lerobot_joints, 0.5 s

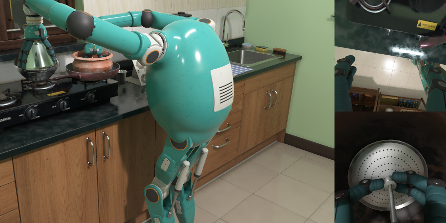R joints 108 18 -80 70 97 -82 19, 470 114 157, 4 6 -100, 56 82 7, 13, tips 0 -18 128, 12 11 132, -12 13 132. L joints 37 112 -14 96 -67 99 -79, 353 509 298, 0 0 -100, 0 -100 0, 126, tips 0 75 145, 12 -74 147, -12 -74 147. Torso joints 474. Base. Camera -912 1399 661, 54 -76 -36, -81 -59 3
{"right_j1.pos": 107.8, "right_j2.pos": 17.7, "right_j3.pos": -79.6, "right_j4.pos": 70.5, "right_j5.pos": 97.5, "right_j6.pos": -82.1, "right_j7.pos": 19.0, "right_grip.pos": 10, "right_thumb_x.pos": 0.0, "right_thumb_y.pos": -17.9, "right_thumb_z.pos": 128.4, "right_index_x.pos": 11.5, "right_index_y.pos": 10.7, "right_index_z.pos": 131.6, "right_middle_x.pos": -11.5, "right_middle_y.pos": 13.2, "right_middle_z.pos": 131.8, "left_j1.pos": 36.9, "left_j2.pos": 111.8, "left_j3.pos": -14.3, "left_j4.pos": 96.2, "left_j5.pos": -67.4, "left_j6.pos": 99.0, "left_j7.pos": -78.7, "left_grip.pos": 100, "left_thumb_x.pos": 0.0, "left_thumb_y.pos": 75.1, "left_thumb_z.pos": 145.5, "left_index_x.pos": 11.5, "left_index_y.pos": -74.1, "left_index_z.pos": 146.5, "left_middle_x.pos": -11.5, "left_middle_y.pos": -74.1, "left_middle_z.pos": 146.5, "t1.pos": 474.3, "forward.pos": 0.0, "left.pos": 0.0, "turn_left.pos": 0.0}

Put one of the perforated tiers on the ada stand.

{"right_j1.pos": 114.5, "right_j2.pos": 17.2, "right_j3.pos": -77.0, "right_j4.pos": 64.7, "right_j5.pos": 103.1, "right_j6.pos": -90.1, "right_j7.pos": 17.7, "right_grip.pos": 31, "right_thumb_x.pos": 0.0, "right_thumb_y.pos": -32.6, "right_thumb_z.pos": 131.1, "right_index_x.pos": 11.5, "right_index_y.pos": 29.7, "right_index_z.pos": 131.7, "right_middle_x.pos": -11.5, "right_middle_y.pos": 29.8, "right_middle_z.pos": 132.0, "left_j1.pos": 36.9, "left_j2.pos": 111.5, "left_j3.pos": -14.2, "left_j4.pos": 96.2, "left_j5.pos": -67.7, "left_j6.pos": 99.2, "left_j7.pos": -78.6, "left_grip.pos": 100, "left_thumb_x.pos": 0.0, "left_thumb_y.pos": 75.1, "left_thumb_z.pos": 145.5, "left_index_x.pos": 11.5, "left_index_y.pos": -74.1, "left_index_z.pos": 146.5, "left_middle_x.pos": -11.5, "left_middle_y.pos": -74.1, "left_middle_z.pos": 146.5, "t1.pos": 474.8, "forward.pos": 0.0, "left.pos": 0.0, "turn_left.pos": 0.0}
